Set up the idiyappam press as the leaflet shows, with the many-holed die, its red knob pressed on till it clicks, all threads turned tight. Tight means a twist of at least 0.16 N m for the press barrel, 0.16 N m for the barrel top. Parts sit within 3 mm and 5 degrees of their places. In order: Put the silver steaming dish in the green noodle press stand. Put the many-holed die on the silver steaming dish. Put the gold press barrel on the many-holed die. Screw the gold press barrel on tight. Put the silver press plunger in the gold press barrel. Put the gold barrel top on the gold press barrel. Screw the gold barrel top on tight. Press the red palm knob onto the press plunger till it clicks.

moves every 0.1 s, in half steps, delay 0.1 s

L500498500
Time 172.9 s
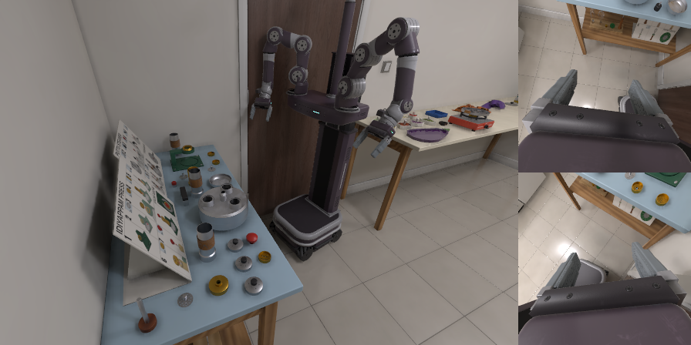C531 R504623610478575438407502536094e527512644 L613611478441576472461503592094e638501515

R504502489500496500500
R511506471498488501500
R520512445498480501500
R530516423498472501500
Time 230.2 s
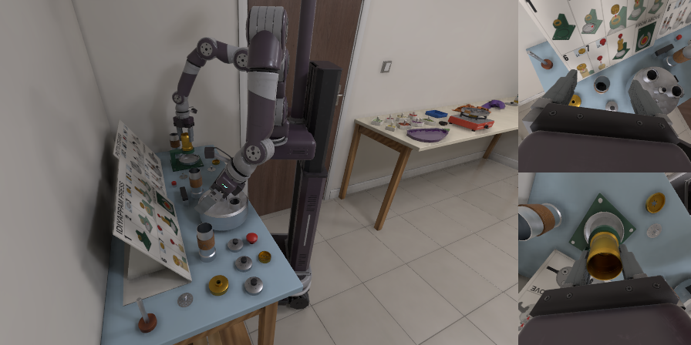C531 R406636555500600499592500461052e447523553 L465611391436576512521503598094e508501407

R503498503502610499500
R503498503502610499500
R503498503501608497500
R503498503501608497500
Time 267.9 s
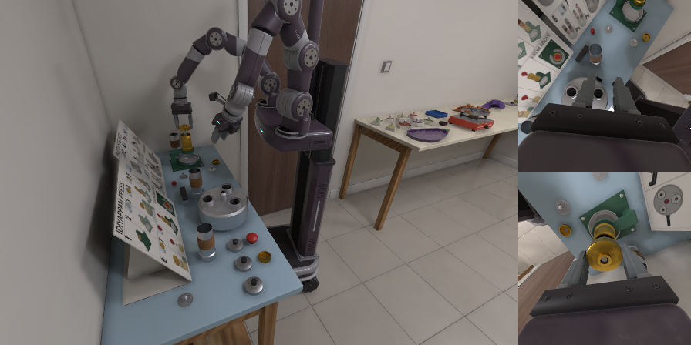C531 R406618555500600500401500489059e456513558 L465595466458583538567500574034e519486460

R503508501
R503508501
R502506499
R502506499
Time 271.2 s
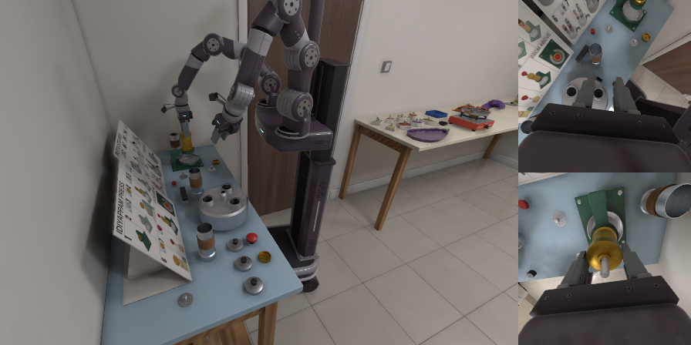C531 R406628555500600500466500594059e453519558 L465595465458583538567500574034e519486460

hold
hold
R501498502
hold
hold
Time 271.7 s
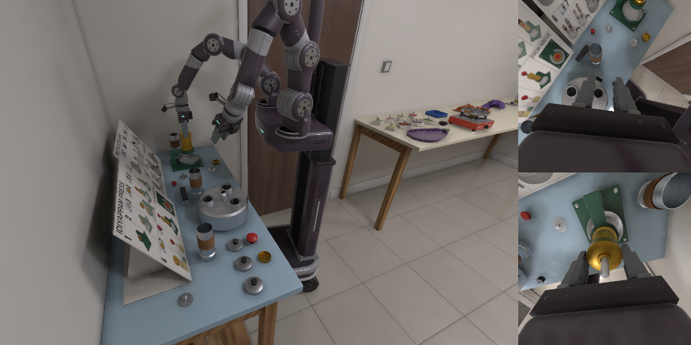C531 R406628555500600500472500596059e453519558 L466595465458583538567500574034e519486460

hold
hold
R503498501
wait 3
R501500502500500500512
R500502504500492500500
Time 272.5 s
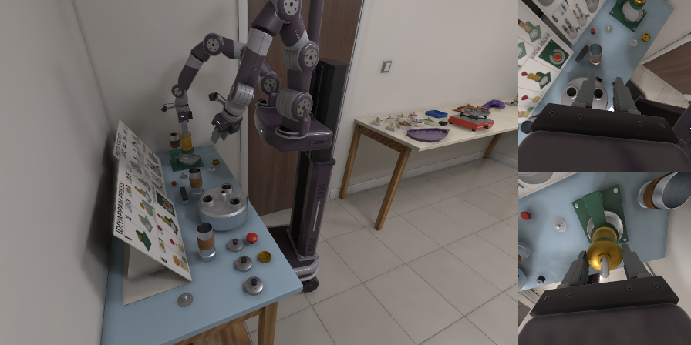C531 R406628555500600500472500596059e453519558 L465595466458583538567500574034e519486460

R502502504500454500500
R501500502500412500500
R502498499500392500500
R502498499500390500500
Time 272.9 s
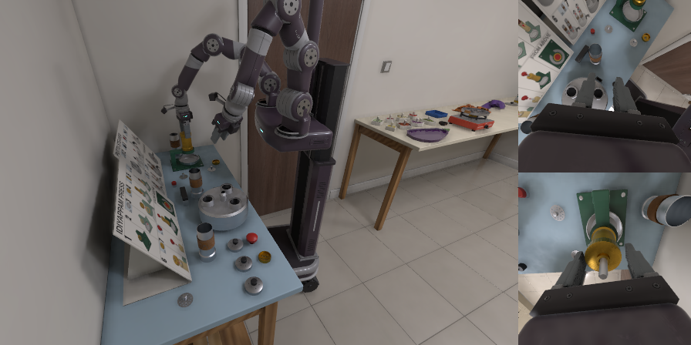C531 R406628555500600500441500581071e452519558 L465595466458583538567500574034e519486460

R502498499498390501500
R502498499498390501500
R503498501500390500500
R503498501500390500500
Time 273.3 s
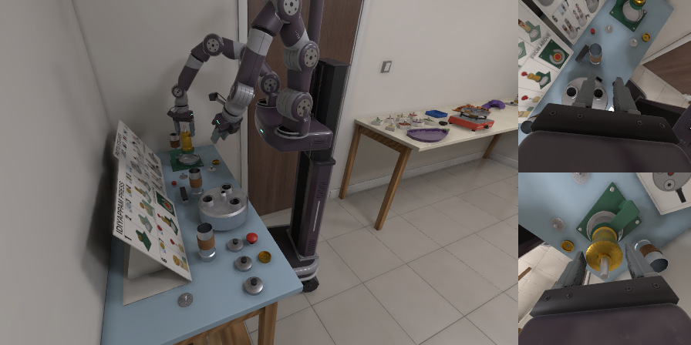C531 R406628555500600500402500521071e453519558 L465595466458583538567500574034e519486460

R502498499500390500500
R502498499500390500500
R502498499499390498500
R503498501499390498500
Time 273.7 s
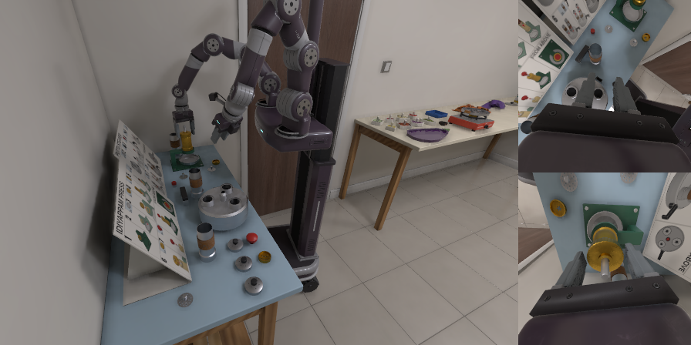C531 R406628555499600500425500433071e453519558 L465595466458583538567500574034e519486460

R501498502498390501500
R503498501498390501500
R502498499500390500500
R502498499500390500500
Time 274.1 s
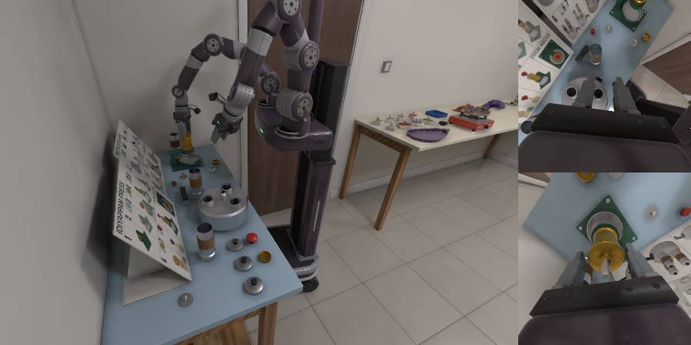C531 R406628555500600500499500400071e453519558 L465595466458583538567500574034e519486460

R502498499500390500500
R503498501500390500500
R503496501500390500500
R503496501500390500500
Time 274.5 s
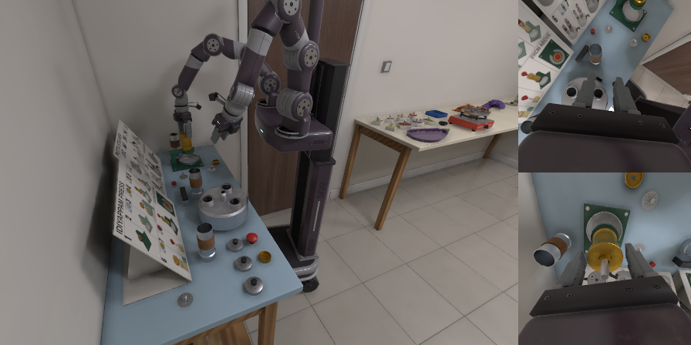C531 R406628555500600500574500432071e453519558 L465595466458583538567500574034e519486460

R502498499500392500500
R502498499500390500500
R500498500500390500500
R503498501498390501500
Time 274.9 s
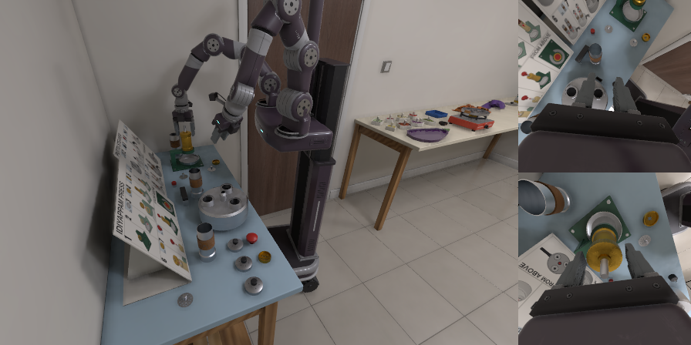C531 R406628555500600500600500498071e453519558 L465595466458583538567500574034e519486460

R503498501498390501500
R503498501500390500500
R502498499500390500500
R502498499500398500500
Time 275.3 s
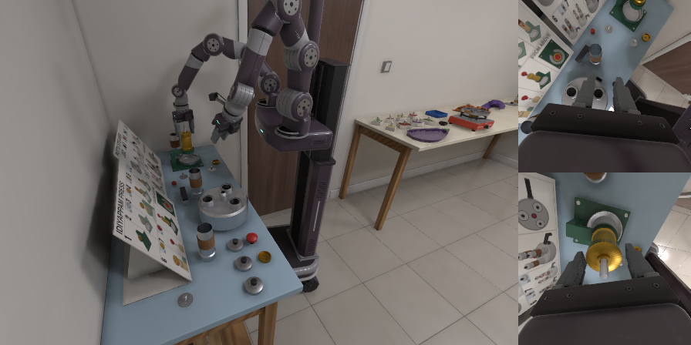C531 R406628555500600500568500573071e453519558 L465595466458583538567500574034e519486460

R503498501500438500500
R503498501500478500500
hold
hold
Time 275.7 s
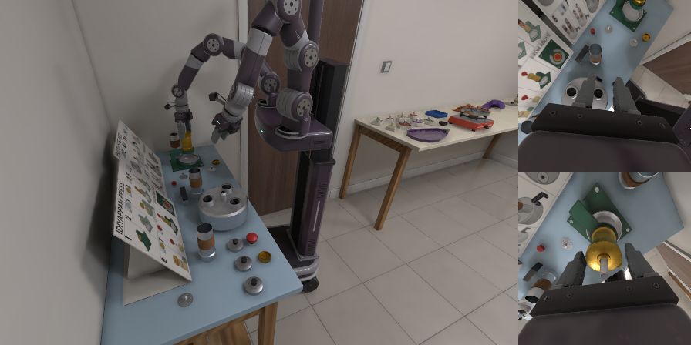C531 R406628555500600500516500599071e453519558 L465595466458583538567500574034e519486460

R500498500498502501474
hold
R502498504500508500500
R502500504500548500500
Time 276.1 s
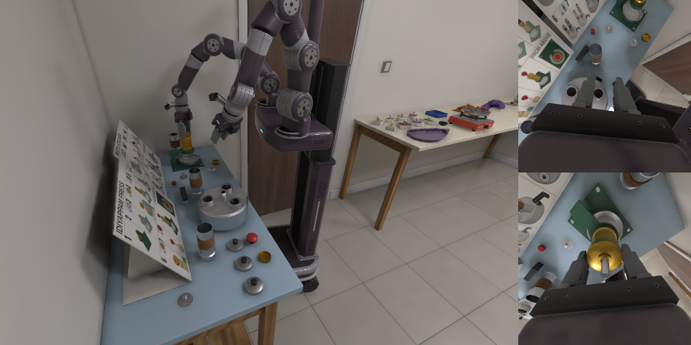C531 R406628555500600500516500599059e453519558 L465595465458583538567500574034e519486460

R502502504500590500500
R502502504500608500500
R502502504502610499500
R502504504502612499500
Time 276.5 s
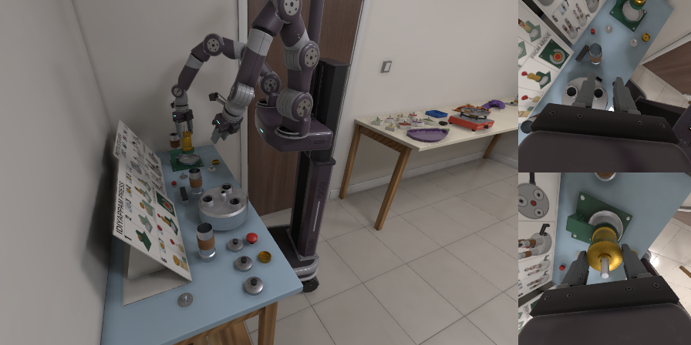C531 R406628555500600500565500576059e453519558 L466595465458583538567500574034e519486460

R502504504502612499500
R503504503502612499500
R503504503502612499500
R503504503502612499500
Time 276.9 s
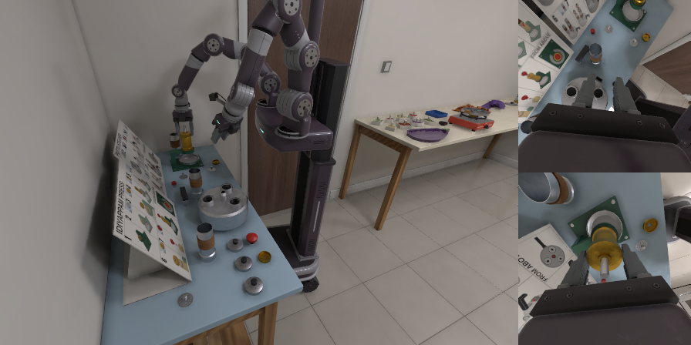C531 R406628555499600499600501503059e453519558 L466595465458583538567500574034e519486460

R503502503502612499500
R503504503502612499500
R503504503502610499500
R503504503500610500500
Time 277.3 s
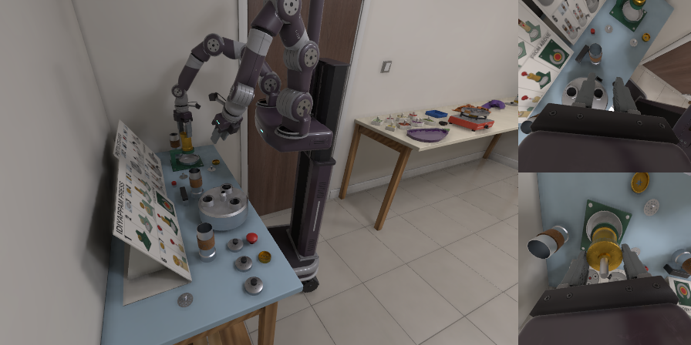C531 R406628555499600500569500428059e453519558 L465595465458583538567500574034e519486460

R503502503500612500500
R503504503502612499500
R503504503502612499500
R503504503500612500500
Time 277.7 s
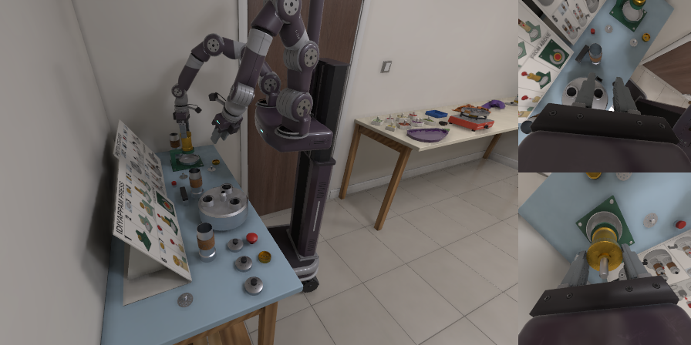C531 R406628555499600500504500400059e453519558 L465595465458583538567500574034e519486460

R503504503500612500500
R503504503502612499500
R503506503502612499500
R503506503500612500500
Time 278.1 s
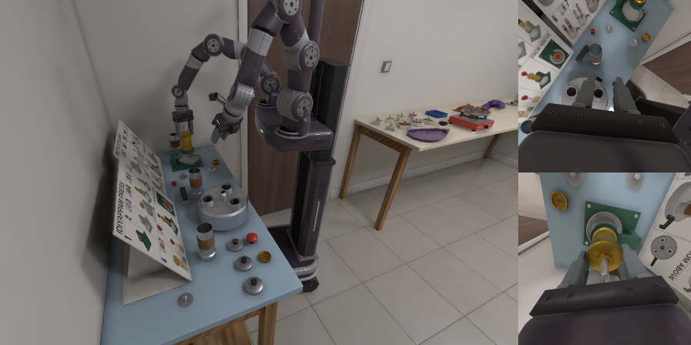C531 R406628555499600500428499430059e453519558 L465595465458583538567500574034e519486460

R503504503500612500500
R503504503502612499500
R503504503500610500500
R503504503500610500500
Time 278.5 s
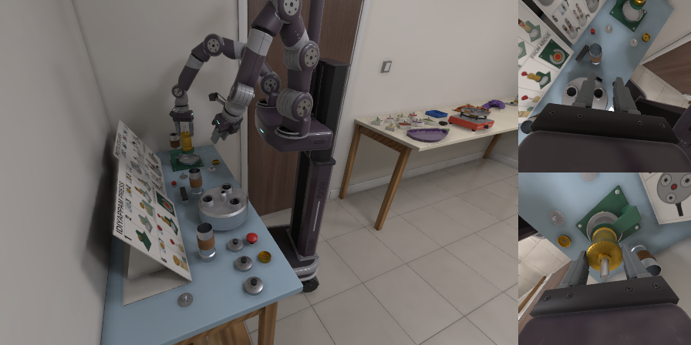C531 R406628555499600500401499517059e453519558 L465595465458583538567500574034e519486460

R503504503500612500500
R503504503500612500500
R503504503500604500500
R503502503500566500500
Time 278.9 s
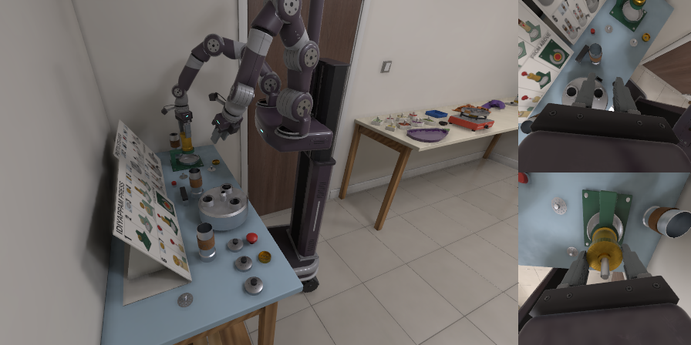C531 R406628555499600500446500584059e453519558 L465595465458583538567500574034e519486460

hold
hold
R503502503500502500500
hold
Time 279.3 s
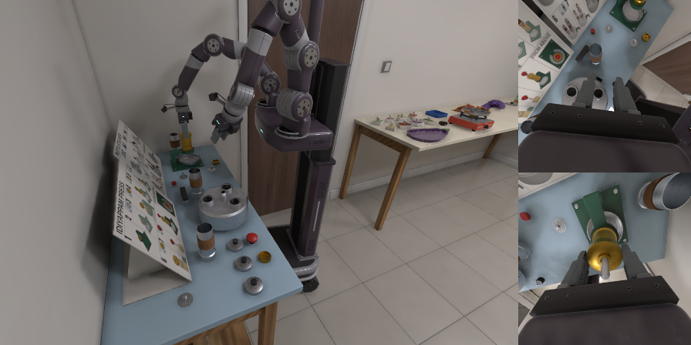C531 R406628555499600500472500596059e453519558 L465595465458583538567500574034e519486460

hold
R503498501
hold
hold
hold
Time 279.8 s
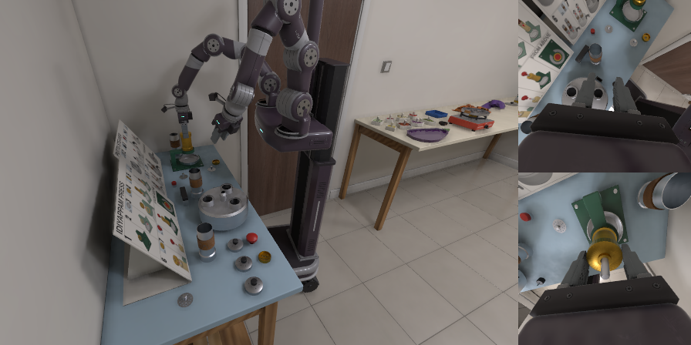C531 R406628555499600500472500596059e453519558 L465595466458583538567500574034e519486460

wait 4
R503498501500500500512
R503500501
R502502504500492500500
R501502502500452500500
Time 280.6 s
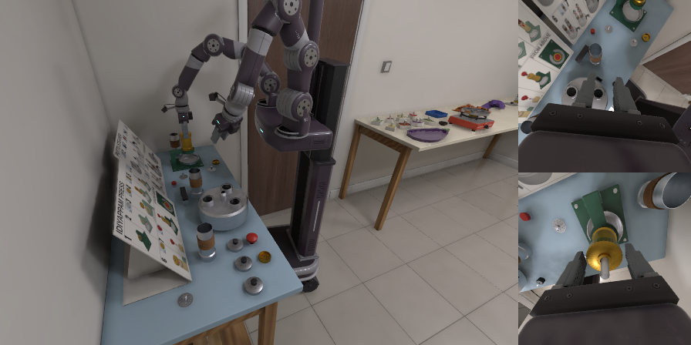C531 R407628555500600500471500596071e453519558 L465595466458583538567500574034e519486460

R500500500500412500500
R502498499500394500500
R502498499500390500500
R503498501500388500500
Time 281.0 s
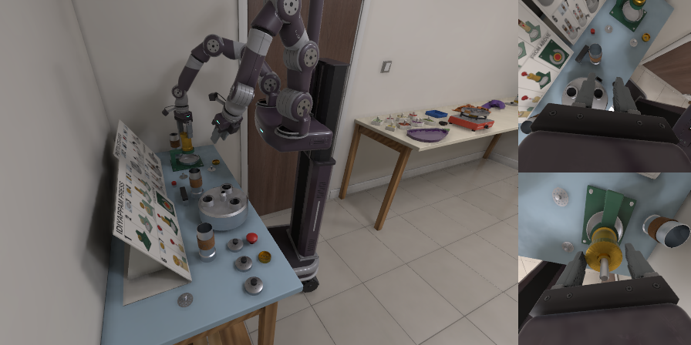C531 R406629555500600500426500567071e453520558 L465595466458583538567500574034e519486460

R503498501500390500500
R502498499499390498500
R502498499499390498500
R501498502498390501500
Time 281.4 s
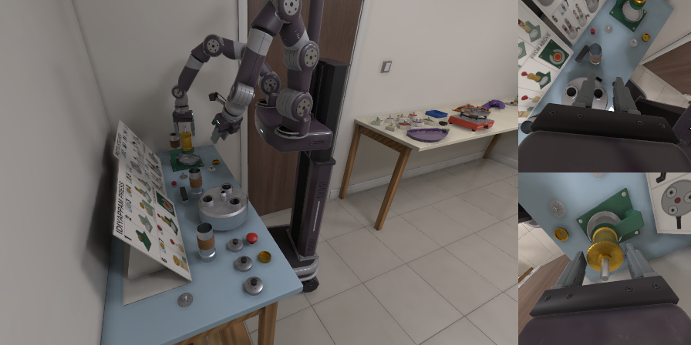C531 R406629555500600500402500480071e453520558 L465595466458583538567500574034e519486460

R503498501498390501500
R502496499500390500500
R502496499500390500500
R500498500500390500500
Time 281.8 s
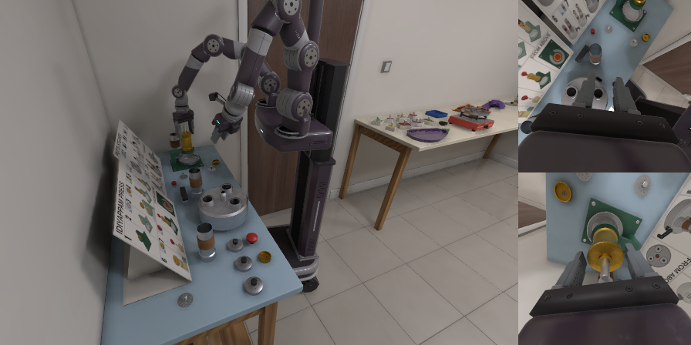C531 R406628555500600500441500420071e453520558 L465595466458583538567500574034e519486460

R503498501500390500500
R503498501500390500500
R503498501500390500500
R502498499500390500500
